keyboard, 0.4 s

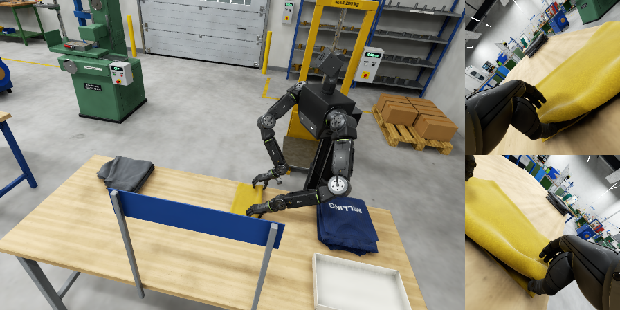R 245 1120 1217, -13 99 1, -99 -13 10, 45, tips 12 9 104, 17 68 105, 3 66 105, -11 67 102, -24 67 92. L 197 1122 987, -18 98 4, 96 18 -20, 41, tips 13 -12 104, 18 -66 105, 3 -65 105, -11 -64 102, -23 -66 92. Base. Camera 1155, 4 58 81, 100 -7 0

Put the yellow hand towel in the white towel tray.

R> d8 r4 s1 e1 l2 z7 thumb 0 1 0 middle 0 1 0 ring 0 1 0 little 0 2 0 L> d8 r4 s2 k1 l3 z11 index 0 -1 0 middle 0 -2 0 ring 0 -4 0 little 0 -3 0
